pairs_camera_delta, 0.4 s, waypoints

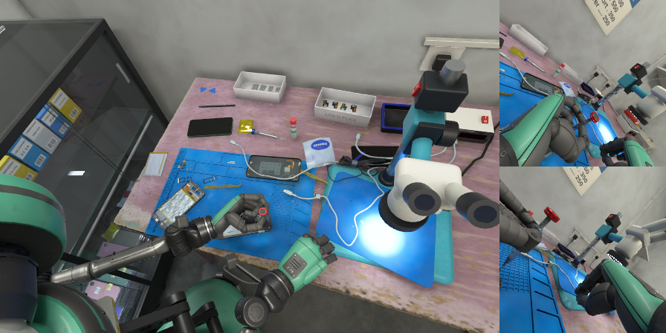R 159 183 624, 61 6 79, 46 -84 -29, 0, tips 13 40 123, 21 48 125, 4 50 125, -12 51 122, -28 53 109. L 48 120 636, 96 22 -16, -27 84 -47, 0, tips 17 -38 105, 19 -55 107, 7 -45 63, -10 -43 56, -22 -41 51. Camera 694, -15 -52 -84

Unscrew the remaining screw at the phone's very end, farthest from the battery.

R: position x=+0 y=+0 z=+1 grip=+1 thumb thumb_x=+2 thumb_y=+3 thumb_z=+0 index index_x=+1 index_y=+2 index_z=+0 middle middle_x=+0 middle_y=+0 middle_z=+0 ring ring_x=+0 ring_y=+0 ring_z=+0 little little_x=+0 little_y=+1 little_z=+0 | L: position x=-1 y=+0 z=-6 rotation rx=+2.3 ry=+8.3 rz=+13.3 thumb thumb_x=+3 thumb_y=-15 thumb_z=-8 index index_x=+3 index_y=+15 index_z=-10 middle middle_x=+0 middle_y=+0 middle_z=+0 ring ring_x=+0 ring_y=+0 ring_z=+0 little little_x=+1 little_y=+0 little_z=+1
